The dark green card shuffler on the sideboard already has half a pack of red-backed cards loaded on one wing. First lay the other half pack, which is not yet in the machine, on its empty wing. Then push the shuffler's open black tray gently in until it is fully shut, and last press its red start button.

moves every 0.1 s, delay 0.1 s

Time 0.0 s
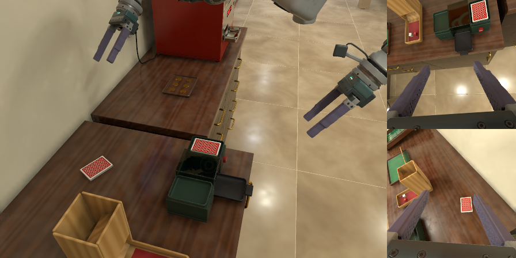C541 R439591429457561434436531570080e518557481 L569607378441581495526524593080e642564421

hold
R497508497503499500500
R493520492508498499500
R489532487513497498500
R486541484517496497500
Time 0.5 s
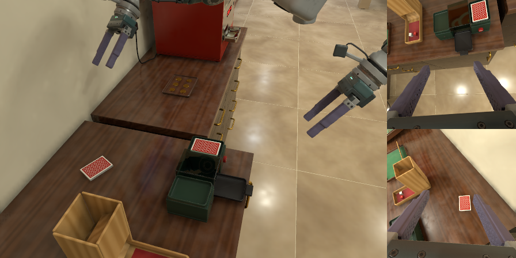C541 R437595427459566437435527571080e516557480 L569607378441581495526525593080e642564421

R485545484519496496500
R484546483520495496500
R485546484519495497500
R485545484519496497500
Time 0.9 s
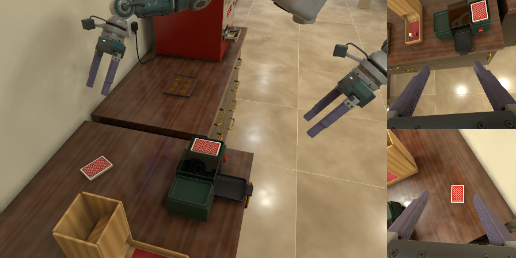C541 R431612421466581452431514571080e504559474 L569607378441581495526525593080e642564421

R486540486517496497500
R488532488515497498500
R492521493510498499500
R497510496
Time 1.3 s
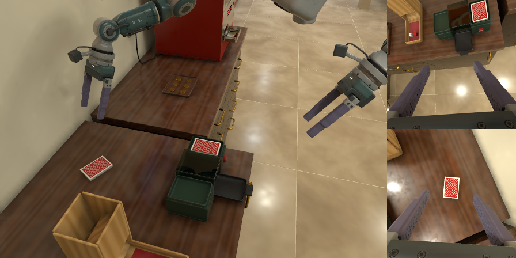C541 R426626416471591469428501570080e492559462 L569607378441581495526525593080e642564421

R499503499
R500500500
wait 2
R500504500e502505498 L500504500e500504500
R500510500e502511498 L500510500e500510500
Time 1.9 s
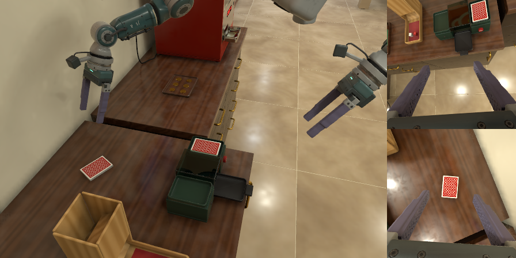C541 R426628416472591471428500569080e490559459 L569607378441581495526524593080e642564421

R500517500e501518498 L500517500e500517500
R500523500e500522499 L500523500e500522500
R500529500e500524498 L500528500e500524501
R500529500e500524498 L500528500e500524501
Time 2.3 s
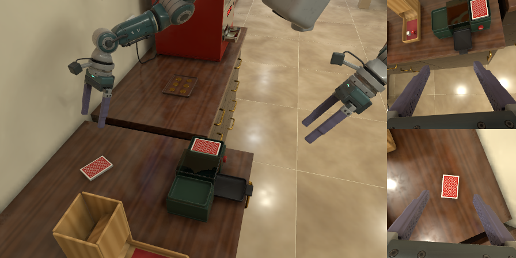C541 R426634416472591471428500569080e490564458 L569613378441581495526524593080e642570421

R500526500e500524499 L500526500e500524501
R500523500e500524500 L500523500e500524500
R500523500e500524500 L500524500e500524500
R500524500e500524500 L500524500e500524500
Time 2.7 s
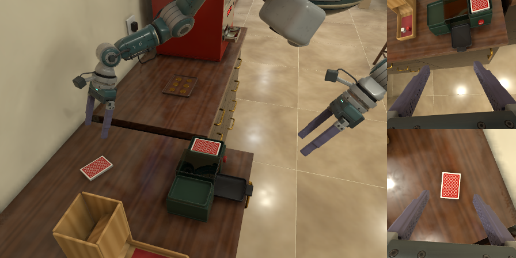C541 R426644416472591471428500569080e490574457 L569623378441581495526525593080e642579422

R500524500e500524500 L500524500e500524500
R500524500e500524500 L500523500e500524500
R500523500e500523500 L500523500e500524500
R500523500e500523500 L500523500e500523500
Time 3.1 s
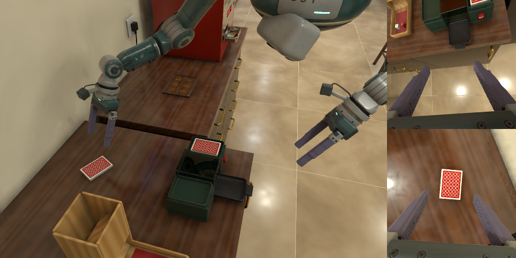C541 R426653416472591471428500569080e490583457 L569632378441581495526525593080e642588422

R500523500e500523500 L500524500e500523500
R500522500e500523500 L500523500e500523500
R500522500e500523500 L500522500e500523500
R500520500e500523501 L500520500e500523499
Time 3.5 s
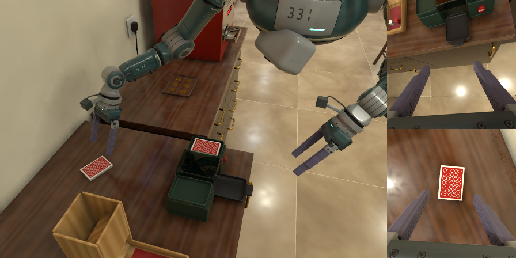C541 R426662416472591471428500569080e490591457 L569641378441581495526525593080e642596422

R500517500e500523503 L500516500e501523499
R500510500e500515503 L500510500e501516499
R500504500
L500501500
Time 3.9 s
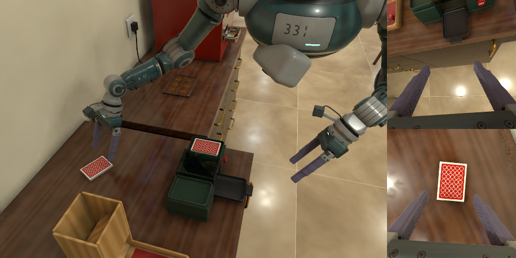C541 R426668416472591471428500569080e490600458 L569647378441581495526525593080e642605421

hold
hold
hold
R498509497500500500495
R495517495
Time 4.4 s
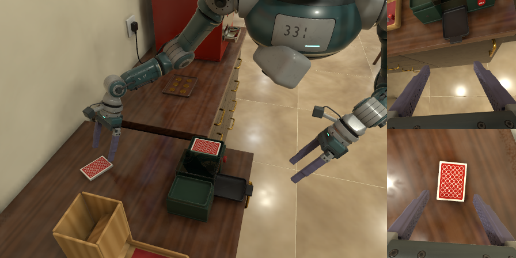C541 R426668416472591471428500569080e490600458 L569648378441581495526525593080e642605421

R495521494500499500500
R496518496
R498516498 L500500500
R499514499
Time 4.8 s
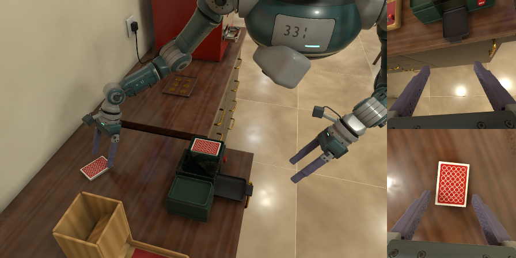C541 R424675414472591470427500569075e488599453 L569648378441581495526525593080e642605421

R500509500
R500504500
hold
R500500500500500499484
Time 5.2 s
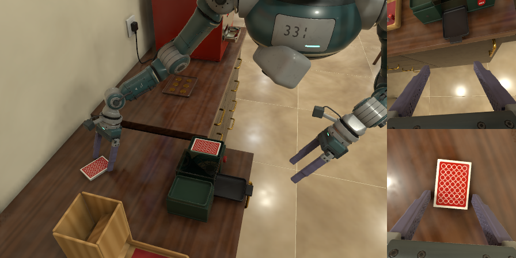C541 R424678414472591470427500569075e487599450 L569647378441581495526525593080e642605421

R500500500
R500500500500500500500
hold
hold
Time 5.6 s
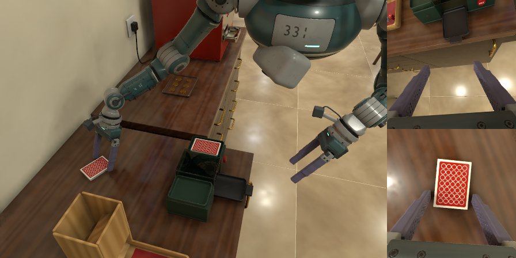C541 R424678413472591470427500569075e486599450 L569648378441581495526525593080e642605421

hold
hold
hold
hold
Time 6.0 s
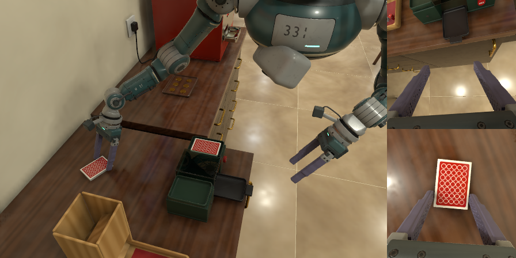C541 R424678414472591470427500569063e487599450 L569648378441581495526525593080e642605421

hold
R500498500500500500496 L499502500
R502486499 L493509500504500498500
R505471496500501499500 L485518500508500495460
R517461489500506494500e511504517 L477526499512500493460
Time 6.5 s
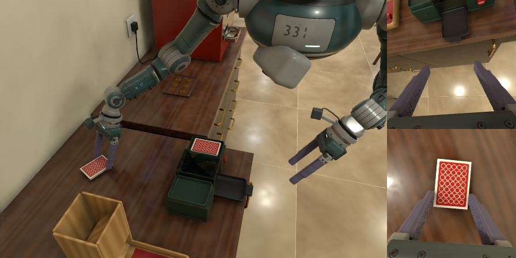C541 R424676413472591471427500569062e487599451 L567650378442582498526521594080e641605421

R529459482500511490500e512506509 L474530499513501492460
R540462477500515490500e515508503 L477527500512501493460
R545465475501517492500e511505503 L482521501510501494460
R548470474502518494500e505502503 L490511501505500497460
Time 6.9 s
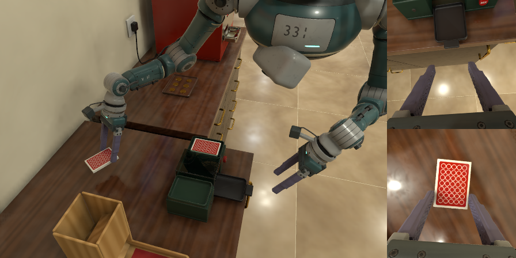C541 R433662408477594473436506577062e492601456 L559659378450586510528505596060e628609412

R551474473503520495500e498499501 L496505500502500499460
R552479474503520497500e495499494 L500501500500500500460
R553482474503521498500e494499487 L501500500500500500467
R554485473503521500500e495501478
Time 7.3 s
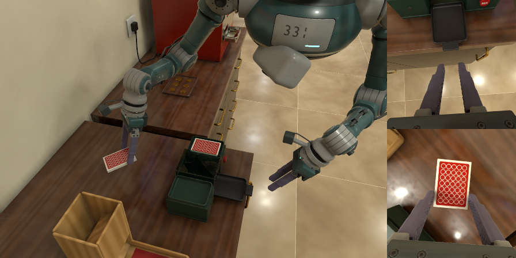C541 R454651397476596484460506592062e493602456 L557662378452587515529500596020e624610409

R555488473503522501500e494501470
R555492474502521502500e492499463
R555495475502521502500e492496457
R555498476502521502500e498495451
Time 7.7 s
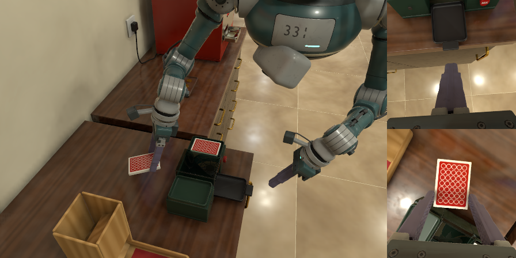C541 R474647386471595494487502599062e491602446 L557662378452587514529500596000e624610410

R555501476502522503500e508496447
R556505476501521503500e514494445
R553507477501519503500e516490447
R545507481500516502500e517489456
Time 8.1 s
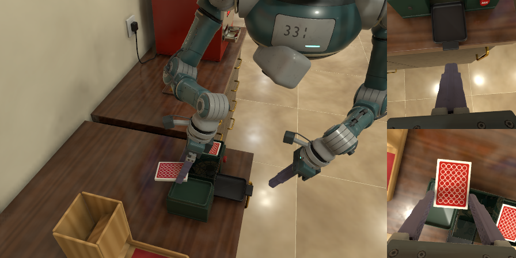C541 R495648377467594505514500599062e492600427 L557662378452587514529500596000e624610410

R535506485500513502500e518492468
R520504492
R508502497500503500500
L499500500
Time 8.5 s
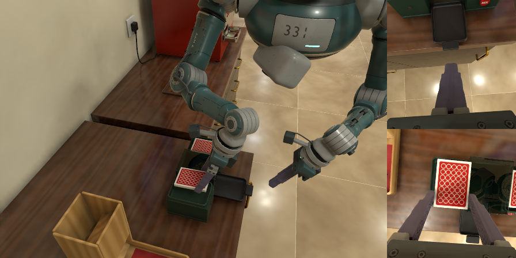C541 R506650372465593510528500596062e498597414 L557662378452587514529500596000e624610410

R500500500
hold
R498503498
R494510493499500498500e494495497
R492515491499500497500e492493496
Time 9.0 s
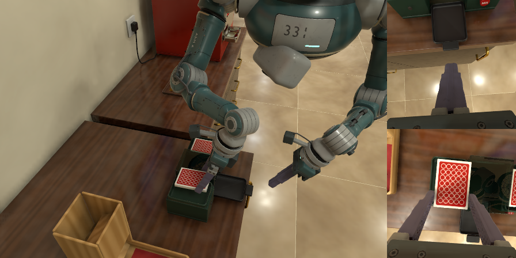C541 R506650372466593510528500596062e498597414 L557662378452587514529500596000e624610409

R494515494e493494497
R498515498e497498498
R500514500e499499499
R500511500e500500499
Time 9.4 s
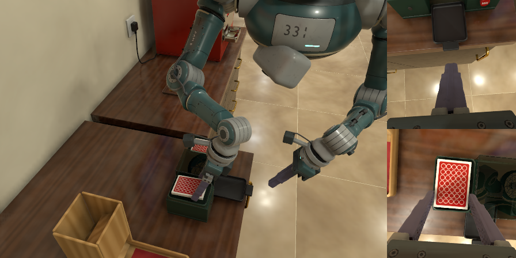C541 R504656370468594509528500596062e496595413 L557662378452587514529500596000e624610410

R500506500
hold
hold
hold
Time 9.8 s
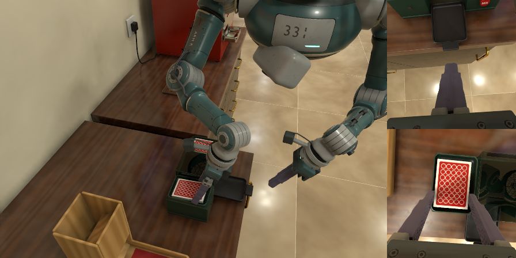C541 R504659370468594509528500596062e496595413 L557662378452587514529500596000e624610410

R500500500500500500510
R500500500500500500505
hold
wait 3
R502493499
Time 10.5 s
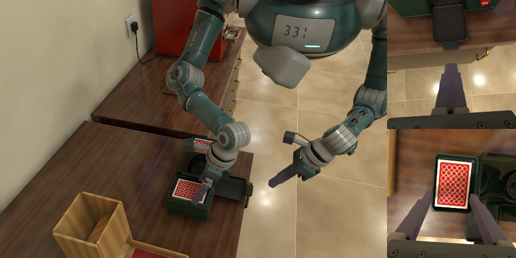C541 R504659370468594509528500596067e496595413 L557662378452587514529500596000e624610410

R505480496e494489490
R505470491500499500513e491482484
R500470486499499499500e489478483
R490474481498499499500e487477485
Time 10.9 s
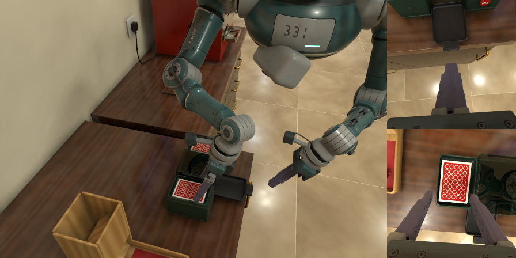C541 R505653368468594509528501596067e494592410 L557662378452587514529500596000e624610410

R478478476496499499500e484476489
R472478478498500500500e484476491 L497507501
R476478489502501500500e488478492 L491520503
R485481498504501501500e493483493 L486530505
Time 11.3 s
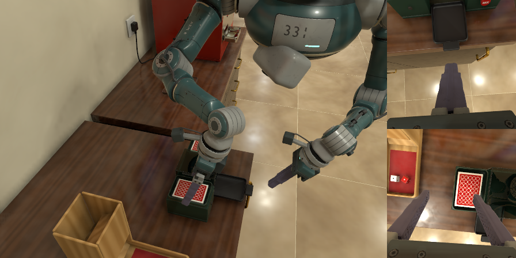C541 R498643360469595505527503596080e489583405 L556664378452587514529500596000e624610410

R493489502503501501500e496490496 L485532505
L490524504
L495513502
hold
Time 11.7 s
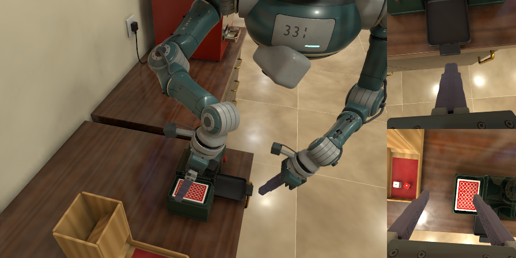C541 R495639360468594509528500596080e487579403 L551674380452587515529500596000e619610410

hold
hold
L496501501500499500500
L491501502
L487501503500499500500
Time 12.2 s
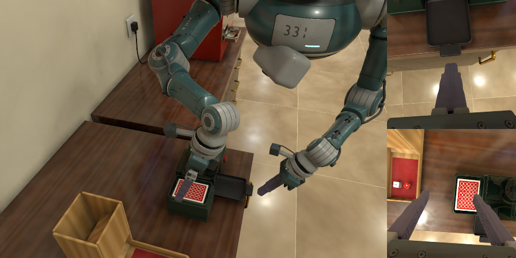C541 R495639360468594509528500596080e487579403 L550675380452587514528500596000e618610410

L488500502
L489501503
L489500503
L488500503
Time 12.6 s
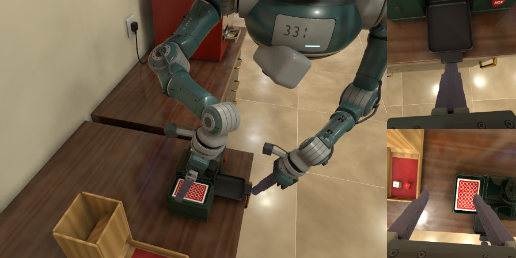C541 R495639360468594509528500596080e487579403 L547675381452587514528500596000e615610410

L489500503
L489500503
L490501503
L492500502
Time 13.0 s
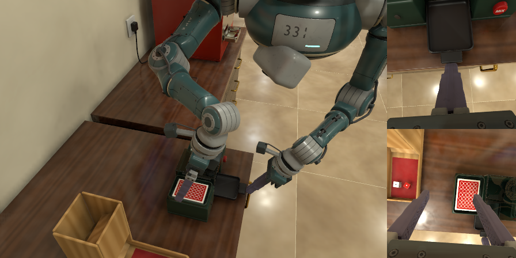C541 R495639360468594509528500596080e487579403 L542675383452587514528500596000e612610410

hold
hold
hold
L495500502
L490501503
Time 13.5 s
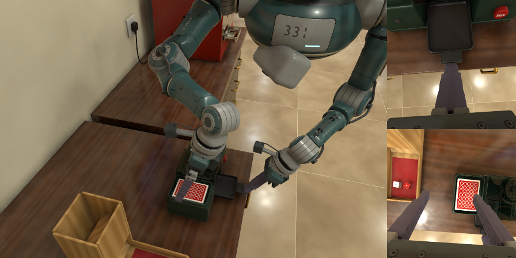C541 R495639360468594509528500596080e487579403 L541675383452587514528500596000e610610410

L486501504
L485500504
L486500504
L485500504
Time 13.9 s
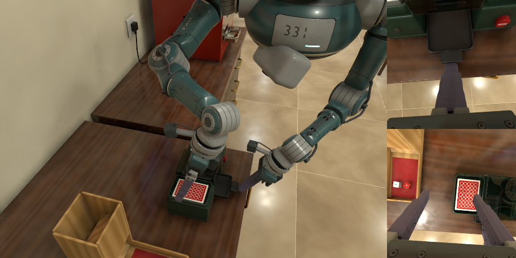C541 R495639360468594509528500596080e487579403 L537675384452587514528500596000e607609410

L486500504
L485500504
L486500504
L486500504
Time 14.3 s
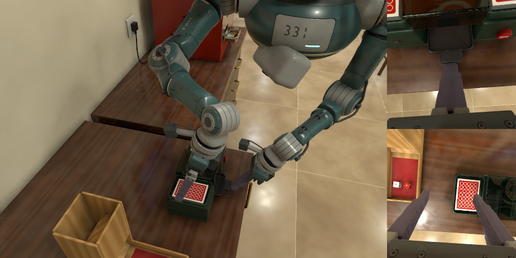C541 R495639360468594509528500596080e487579403 L531675386452587514528500596000e603609410

L488500503
L490501503
L491500502
L492500502
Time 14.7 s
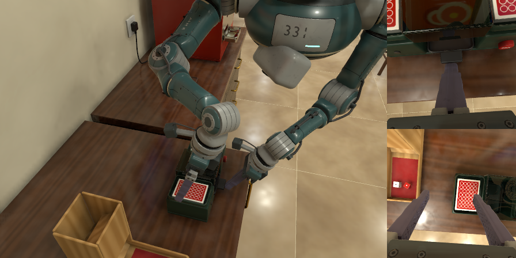C541 R495639360468594509528500596080e487579403 L527676387452587514528500596000e599608409

L495500501
L499499501
L507495503
L515491508
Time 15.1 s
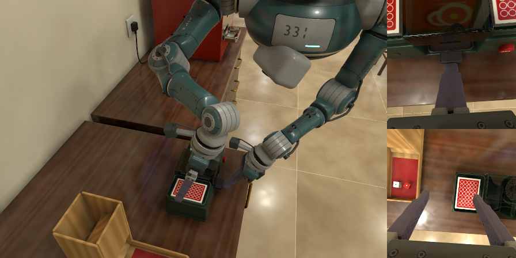C541 R495639360468594509528500596080e487579403 L525675387452587514528500596000e598607409

L517488521500500502500
L513485533501500503500e525506529
L508484540501500504500e523503531
L506485540502500504500
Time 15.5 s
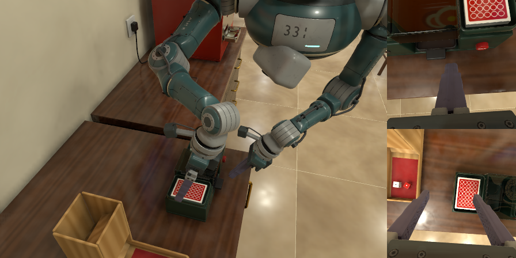C541 R495639360468594509528500596080e487579403 L531670396450585514527500596000e605609417

L505488534
L503491526501500502500
L502495514
L500498506
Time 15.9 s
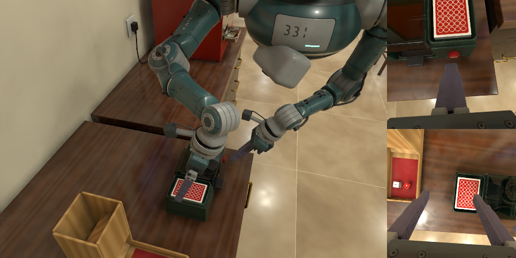C541 R495639360468594509528500596080e487579403 L533666408447583515527500596000e612609427

hold
hold
L495502501
L491503502500501501500
L488504503500502501500
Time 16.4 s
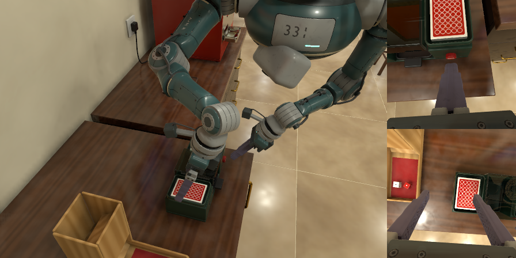C541 R495639360468594509528500596080e487579403 L532666409447583515527500596000e612609428

L490504503
L492505502
L496507501
L498506500
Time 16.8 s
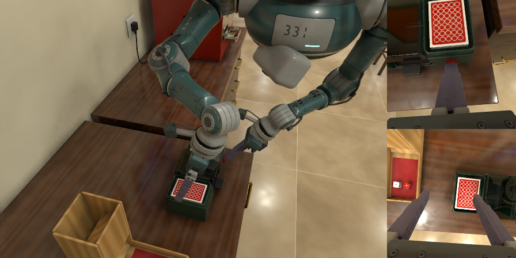C541 R495639360468594509528500596080e487579403 L528667410446583516529500596000e609609427

L499506500
L498506500
hold
L499505500
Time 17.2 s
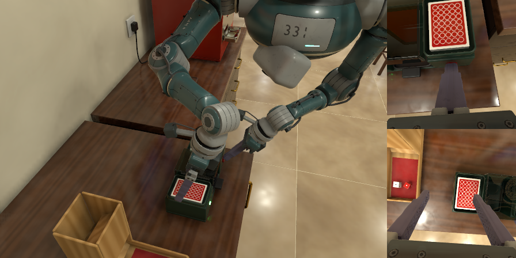C541 R495639360468594509528500596080e487579403 L527668410445582517529500596000e608609427

hold
hold
L507497497500500499500
L516490492500500499540
L522486478499500498540
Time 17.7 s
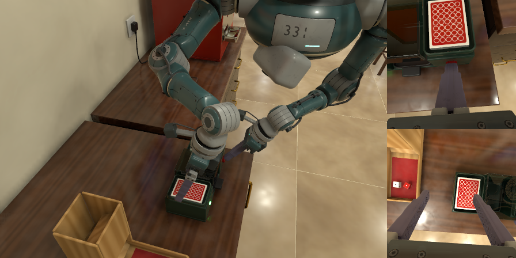C541 R495639360468594509528500596080e487579403 L528668410446582517529500596000e608609427

L525489465499500496540
L524494455498500495540
L522497454499500495540e504503469
R500500500 L518499461499500495540e503502471
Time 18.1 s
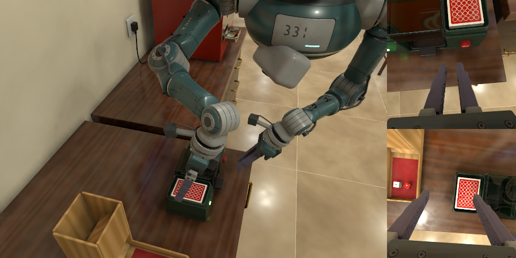C541 R495639360468594509528500596080e487579403 L537664396450585515529500596022e612610422

L513499470499500496540
L507500484499500498540
L503500494500500499536
L500500499500500500500
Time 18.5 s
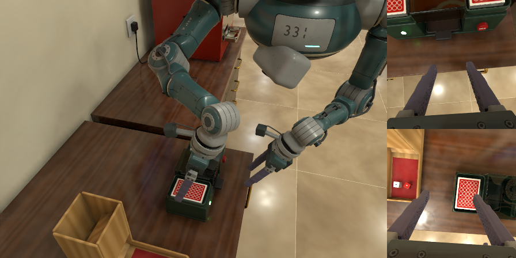C541 R495639360468594509528500596080e487579403 L542663386453587515529500596058e613610413

L500500500
hold
hold
hold
hold
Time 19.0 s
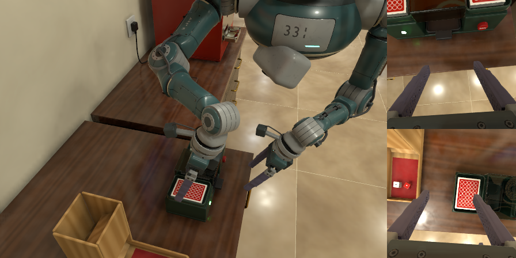C541 R495639360468594509528500596080e487579403 L542663386453587515529500596080e613610413

hold
hold
hold
hold
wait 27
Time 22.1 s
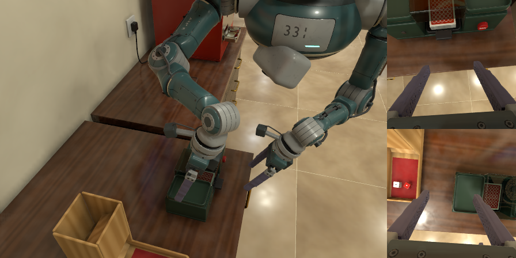C541 R495639360468594509528500596080e487579403 L542663386453587515529500596080e613610413

hold
hold
hold
hold
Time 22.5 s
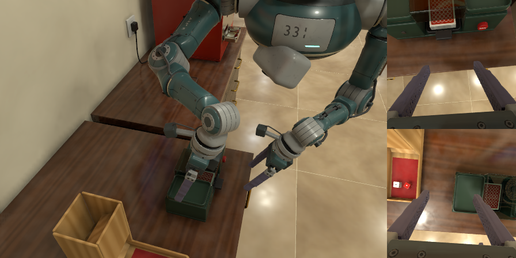C541 R495639360468594509528500596080e487579403 L542663386453587515529500596080e613610413

hold
hold
hold
hold
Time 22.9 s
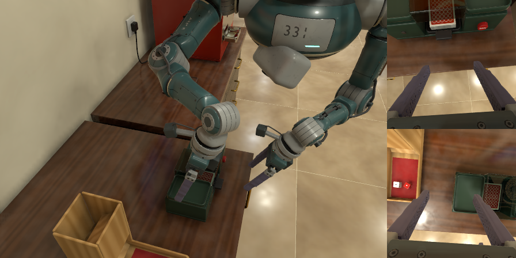C541 R495639360468594509528500596080e487579403 L542663386453587514529500596080e613610413

done
